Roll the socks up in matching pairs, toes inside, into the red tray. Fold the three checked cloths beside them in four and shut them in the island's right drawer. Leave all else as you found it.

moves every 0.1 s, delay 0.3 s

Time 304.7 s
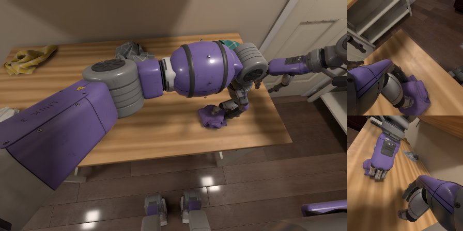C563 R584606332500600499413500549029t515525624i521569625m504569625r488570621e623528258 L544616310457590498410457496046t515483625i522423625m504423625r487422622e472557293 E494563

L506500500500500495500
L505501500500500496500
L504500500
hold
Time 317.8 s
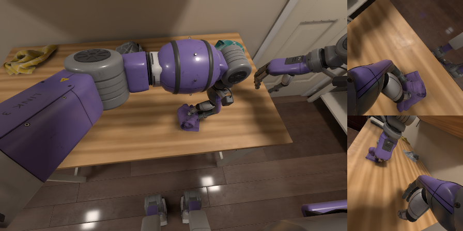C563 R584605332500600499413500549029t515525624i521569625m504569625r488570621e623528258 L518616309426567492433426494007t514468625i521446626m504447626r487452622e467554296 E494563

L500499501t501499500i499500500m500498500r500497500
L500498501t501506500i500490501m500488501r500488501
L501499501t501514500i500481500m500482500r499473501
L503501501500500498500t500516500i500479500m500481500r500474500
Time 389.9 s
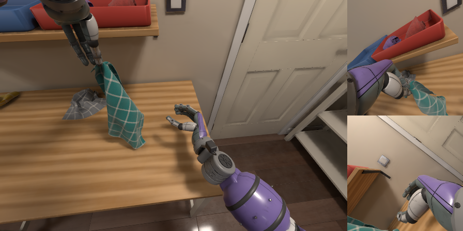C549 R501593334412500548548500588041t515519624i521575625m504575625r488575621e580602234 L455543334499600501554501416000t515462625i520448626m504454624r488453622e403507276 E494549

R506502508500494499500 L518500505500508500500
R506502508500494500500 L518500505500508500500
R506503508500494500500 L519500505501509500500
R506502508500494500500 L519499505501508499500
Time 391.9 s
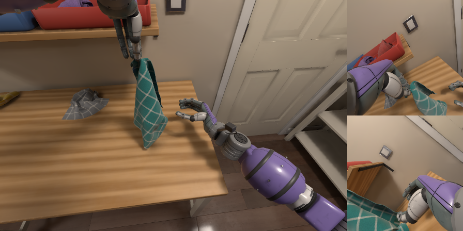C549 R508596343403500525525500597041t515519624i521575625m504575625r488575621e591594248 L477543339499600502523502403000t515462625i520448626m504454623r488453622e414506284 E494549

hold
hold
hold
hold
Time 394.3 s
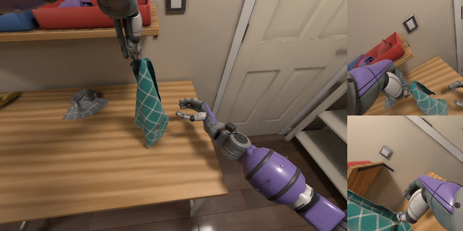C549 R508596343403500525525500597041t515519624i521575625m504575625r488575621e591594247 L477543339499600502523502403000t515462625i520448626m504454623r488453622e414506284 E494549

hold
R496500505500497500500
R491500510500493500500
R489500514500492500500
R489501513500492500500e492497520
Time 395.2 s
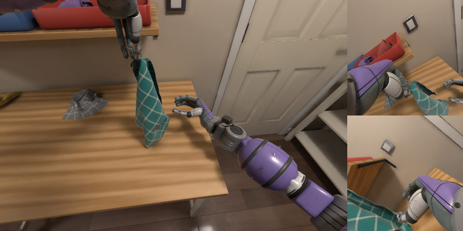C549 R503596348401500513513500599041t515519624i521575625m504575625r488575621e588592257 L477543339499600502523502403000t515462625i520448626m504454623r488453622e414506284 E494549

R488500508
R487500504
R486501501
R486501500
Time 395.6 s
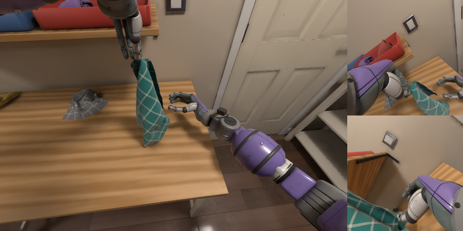C549 R498596353400499503503500600041t515519624i521575625m504575625r488575621e583592264 L477543339499600502523502403000t515462625i520448626m504454623r488453622e414506284 E494549

R486500500
R487500501
R486500501
R486501500
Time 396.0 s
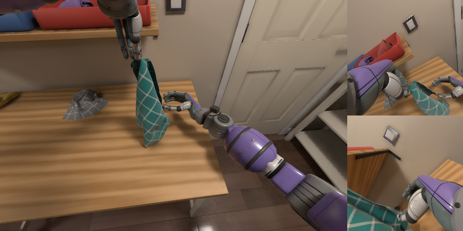C549 R492597353400500503503500600041t515519624i521575625m504575625r488575621e580592266 L477543339499600502523502403000t515462625i520448626m504454623r488453622e414506284 E494549

R486501500
R488501501
R492500501
R497500500
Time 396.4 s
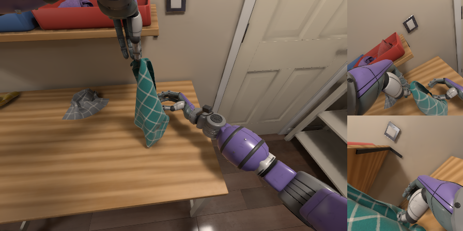C549 R486597353400500503503500600041t515519624i521575625m504575625r488575621e576593268 L477543339499600502523502403000t515462625i520448626m504454623r488453622e414506284 E494549

hold
hold
hold
hold
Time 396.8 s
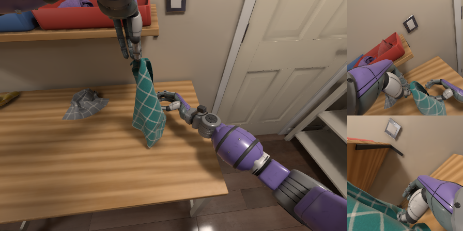C549 R483597353400500503503500600041t515519624i521575625m504575625r488575621e575593269 L477543339499600502523502403000t515462625i520448626m504454623r488453622e414506284 E494549

hold
hold
hold
hold
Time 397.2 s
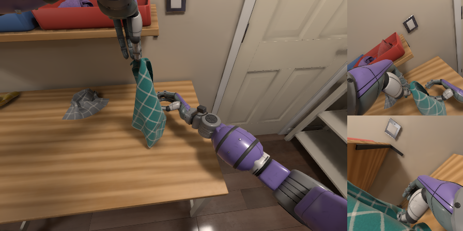C549 R483597353400500503503500600041t515519624i521575625m504575625r488575621e575593269 L477543339499600502523502403000t515462625i520448626m504454623r488453622e414506284 E494549

hold
hold
hold
hold
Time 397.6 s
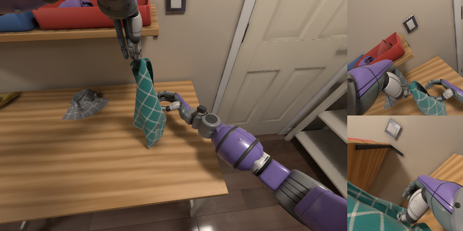C549 R483597353400500503503500600041t515519624i521575625m504575625r488575621e575593269 L477543339499600502523502403000t515462625i520448626m504454623r488453622e414506284 E494549

hold
hold
hold
hold
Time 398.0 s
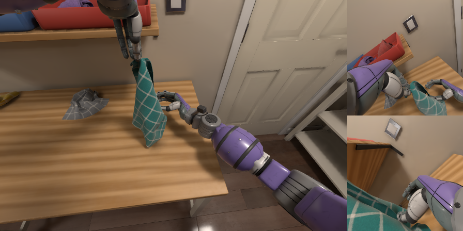C549 R483597353400500503503500600041t515519624i521575625m504575625r488575621e575593269 L477543339499600502523502403000t515462625i520448626m504454623r488453622e414506284 E494549

hold
hold
hold
hold
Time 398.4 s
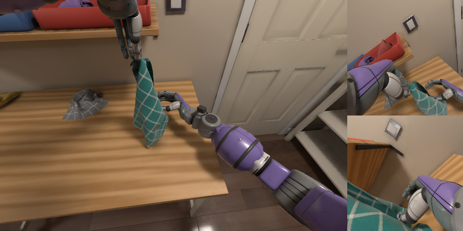C549 R483597353400500503503500600041t515519624i521575625m504575625r488575621e575593269 L477543339499600502523502403000t515462625i520448626m504454623r488453622e414506284 E494549

R505500499500502500500
R511500498500505500500
R513500497500506500500
R513500496500507500500
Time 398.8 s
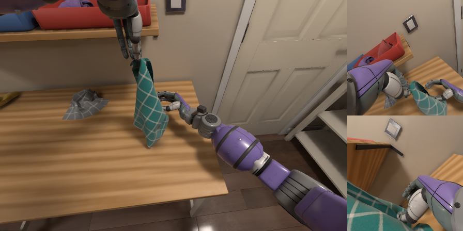C549 R484597353400500504504500600041t515519624i521575625m504575625r488575621e575593268 L477543339499600502523502403000t515462625i520448626m504454623r488453622e414506284 E494549

R512500497500507500500
R513500497500507500500
R513499497500506500500
R511500497500506500500
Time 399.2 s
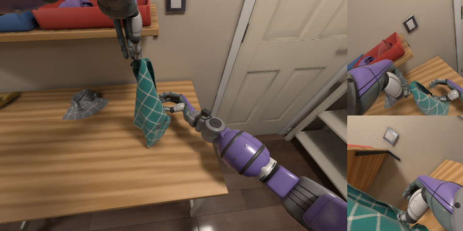C549 R490597352401500513513500599041t515519624i521575625m504575625r488575621e579594264 L477543339499600502523502403000t515462625i520448626m504454623r488453622e414506284 E494549

R507500498
hold
hold
hold
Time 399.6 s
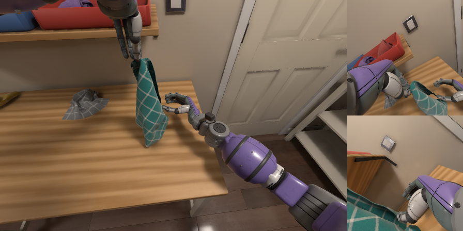C549 R494597352402500521521500598041t515519624i521575625m504575625r488575621e582595260 L477543339499600502523502403000t515462625i520448626m504454623r488453622e414506284 E494549

hold
hold
hold
hold
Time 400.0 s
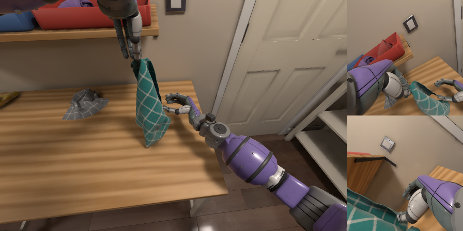C549 R494597352402500521521500598041t515519624i521575625m504575625r488575621e582595260 L477543339499600502523502403000t515462625i520448626m504454623r488453622e414506284 E494549

hold
hold
hold
hold
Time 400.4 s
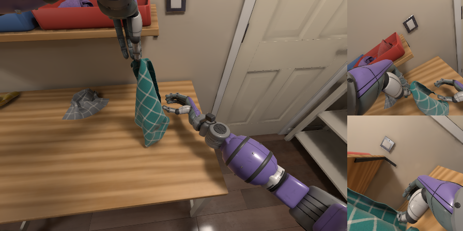C549 R494597352402500521521500598041t515519624i521575625m504575625r488575621e582595260 L477543339499600502523502403000t515462625i520448626m504454623r488453622e414506284 E494549

hold
hold
hold
hold
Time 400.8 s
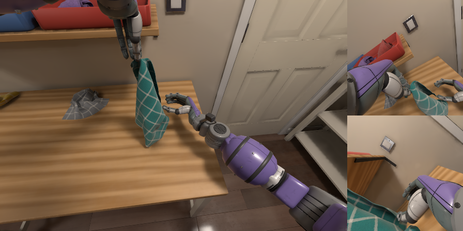C549 R494597352402500521521500598041t515519624i521575625m504575625r488575621e582595260 L477543339499600502523502403000t515462625i520448626m504454623r488453622e414506284 E494549

hold
hold
hold
hold
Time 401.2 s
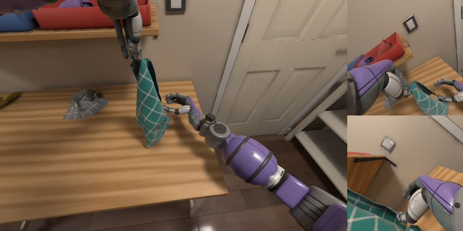C549 R494597352402500521521500598041t515519624i521575625m504575625r488575621e582595260 L477543339499600502523502403000t515462625i520448626m504454623r488453622e414506284 E494549

hold
hold
hold
R496500499500501500500
R492500498500502500500
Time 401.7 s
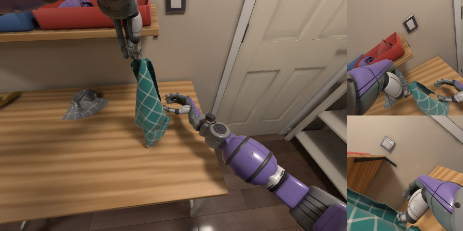C549 R494597352402500521521500598041t515519624i521575625m504575625r488575621e582595260 L477543339499600502523502403000t515462625i520448626m504454623r488453622e414506284 E494549

R490499497500503500500
R490499497
R491500499
R491500501
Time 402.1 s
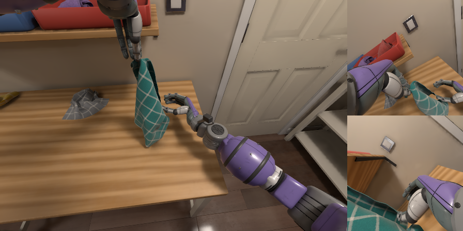C549 R492597351403500523523500597041t515519624i521575625m504575625r488575621e581595260 L477543339499600502523502403000t515462625i520448626m504454623r488453622e414506284 E494549

R491500502
R491500502
R494500501
R498500500500501500500
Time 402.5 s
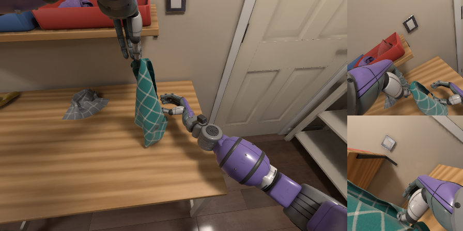C549 R488596351403500524524500597041t515519624i521575625m504575625r488575621e579595262 L477543339499600502523502403000t515462625i520448626m504454623r488453622e414506284 E494549

hold
hold
hold
hold
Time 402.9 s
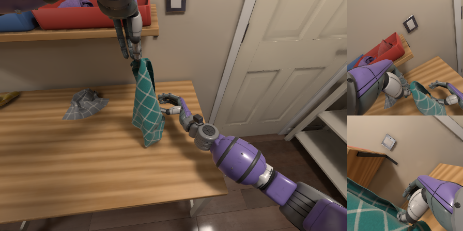C549 R486597351403500525525500597041t515519624i521575625m504575625r488575621e577596262 L477543339499600502523502403000t515462625i520448626m504454623r488453622e414506284 E494549

hold
hold
hold
hold
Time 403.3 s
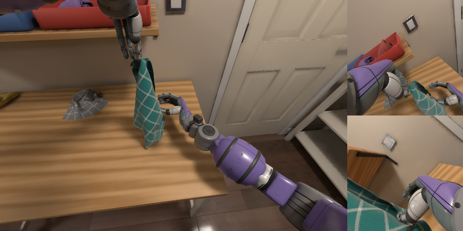C549 R486597351403500525525500597041t515519624i521575625m504575625r488575621e577596262 L477543339499600502523502403000t515462625i520448626m504454623r488453622e414506284 E494549

hold
hold
hold
hold
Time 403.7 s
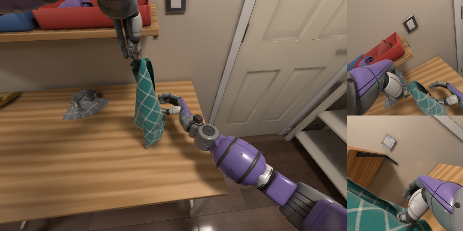C549 R486597351403500525525500597041t515519624i521575625m504575625r488575621e577596262 L477543339499600502523502403000t515462625i520448626m504454623r488453622e414506284 E494549

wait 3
R500500502500495500500
R499500503500491500500
R500500503500489500500
R499501502500489500500
R499500503500489500500
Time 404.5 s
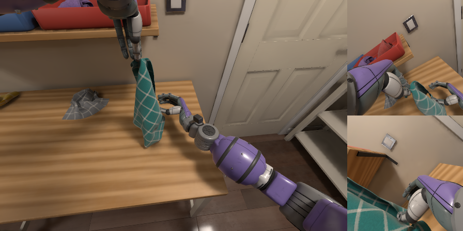C549 R486596352402500521521500598041t515519624i521575625m504575625r488575621e578595264 L477543339499600502523502403000t515462625i520448626m504454623r488453622e414506284 E494549

R498500503500489500500e500493513
R499501503500489500500
R499501503500489500500
R498500502500490500500
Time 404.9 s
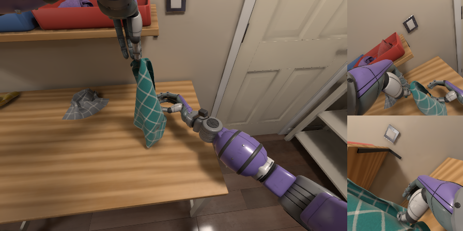C549 R486597352400500505505500600041t515519624i521575625m504575625r488575621e577593267 L477543339499600502523502403000t515462625i520448626m504454623r488453622e414506284 E494549

R497500502500490500500
R497500501500489500500
R497499502500489499500
R498500502500489499500
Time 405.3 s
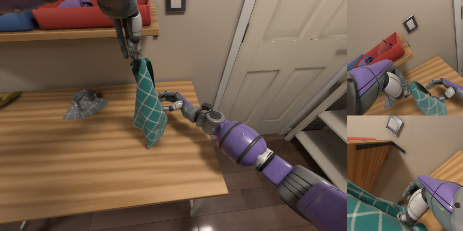C549 R485597352401499490490500599041t515519624i521575625m504575625r488576621e575591272 L477543339499600502523502403000t515462625i520448626m504454623r488453622e414506284 E494549

R497501501500489500500
R497500501500489500500
R497500501500490500500
R498500501
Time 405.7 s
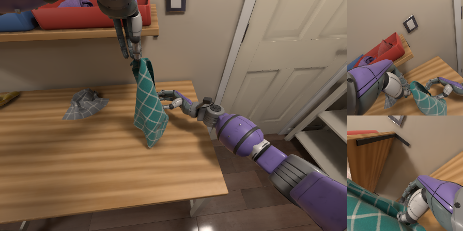C549 R484597352403500474474500597041t515519624i521575625m504575625r488575621e572588278 L477543339499600502523502403000t515462625i520448626m504454623r488453622e414506284 E494549

hold
R500499500500500499500
hold
R501500501500500500500
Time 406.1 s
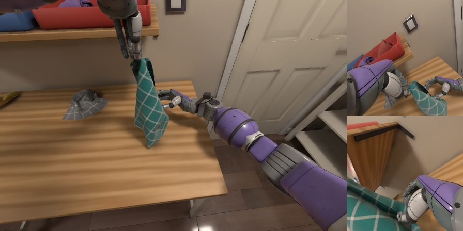C549 R483597352407499463463500593041t515519624i521575625m504575625r488576621e568586282 L477543339499600502523502403000t515462625i520448626m504454623r488453622e414506284 E494549

hold
R500500500
hold
hold
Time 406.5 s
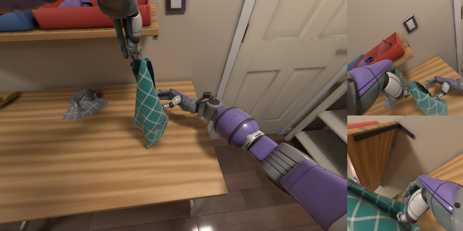C549 R483597352407500463463500593041t515519624i521575625m504575625r488576621e569585282 L477543339499600502523502403000t515462625i520448626m504454623r488453622e414506284 E494549

hold
R504500500
R509500500
R511500499
R511500499
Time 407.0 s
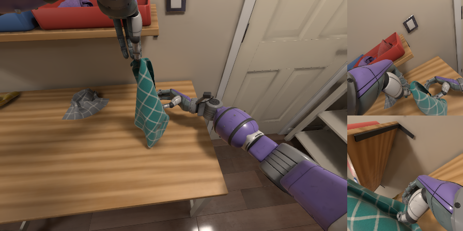C549 R483597352407500463463500593041t515519624i521575625m504575625r488576621e569585282 L477543339499600502523502403000t515462625i520448626m504454623r488453622e414506284 E494549

R509500499
R509500499
R509500498
R508500498
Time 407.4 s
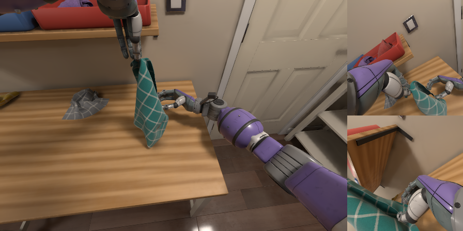C549 R488597352407500463463500593041t515519624i521575625m504575625r488576621e572585281 L477543339499600502523502403000t515462625i520448626m504454623r488453622e414506284 E494549

R505500499
hold
hold
hold
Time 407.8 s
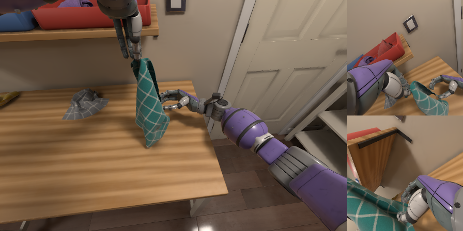C549 R491597351407500463463500593041t515519624i521575625m504575625r488576621e574585280 L477543339499600502523502403000t515462625i520448626m504454623r488453622e414506284 E494549

hold
hold
hold
hold
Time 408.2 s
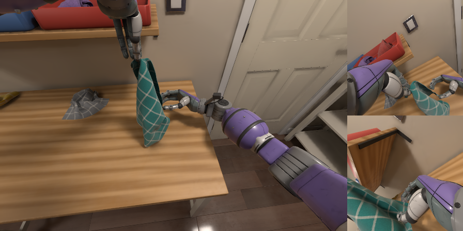C549 R491597351407500463463500593041t515519624i521575625m504575625r488576621e574585280 L477543339499600502523502403000t515462625i520448626m504454623r488453622e414506284 E494549

hold
hold
hold
hold
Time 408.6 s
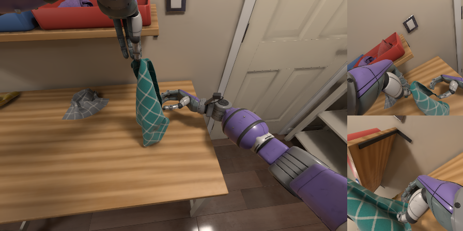C549 R491597351407500463463500593041t515519624i521575625m504575625r488576621e574585280 L477543339499600502523502403000t515462625i520448626m504454623r488453622e414506284 E494549

hold
hold
hold
hold
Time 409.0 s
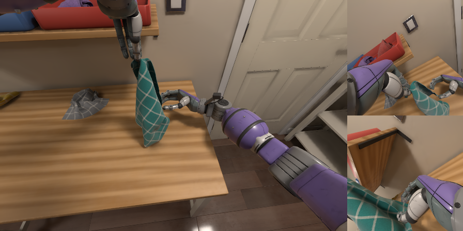C549 R491597351407500463463500593041t515519624i521575625m504575625r488576621e574585280 L477543339499600502523502403000t515462625i520448626m504454623r488453622e414506284 E494549

hold
hold
hold
hold
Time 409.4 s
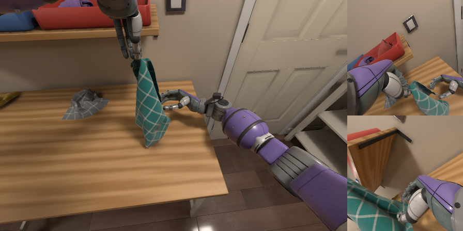C549 R491597351407500463463500593041t515519624i521575625m504575625r488576621e574585280 L477543339499600502523502403000t515462625i520448626m504454623r488453622e414506284 E494549

hold
hold
hold
hold
